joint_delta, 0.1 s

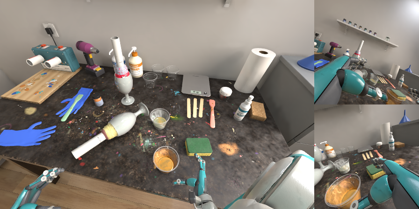R joints -6 57 -78 124 114 103 12, 186 -198 864, 91 17 -39, 20 -98 6, 63, tips 10 -23 71, 14 85 72, 3 86 73, -9 86 70, -20 82 56. L joints 26 55 -58 85 3 57 116, 289 99 940, -28 -96 -5, -89 28 -36, 63, tips 10 8 81, 14 -69 82, 3 -70 83, -8 -70 80, -19 -69 68. Torso joints 393. Head -33 45. Camera 101 -45 1286, 59 -39 -70, -55 -84 0

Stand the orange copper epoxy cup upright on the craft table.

R498550510627541523403500t499500500i500500499r500500500l500500500 L500500500501500500500500
